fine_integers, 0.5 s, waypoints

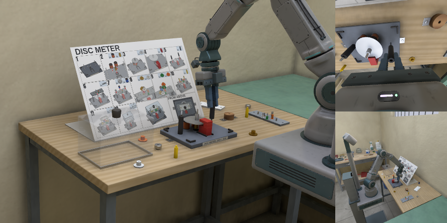R 488 81 103, -21 -1 -98, 1 -100 0, 16. Base. Camera -737 1322 631, 73 -61 -31, -63 -78 5
48840,8145,10325,31192,90,-3334,1621,0,0,0

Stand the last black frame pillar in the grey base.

48846,8057,7093,31204,88,-3306,1233,5,0,0
